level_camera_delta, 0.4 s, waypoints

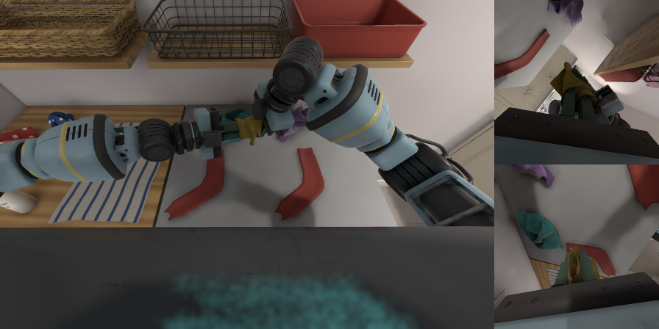R 33 371 364, -26 94 22, 29 29 -91, 13. L -1 346 343, 92 17 34, 1 -90 44, 8. Base. Head 0 56. Camera 575, 0 83 56, 100 0 0

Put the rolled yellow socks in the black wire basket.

R502501501500500500495 L496499499528505510502 B500500500 E500499
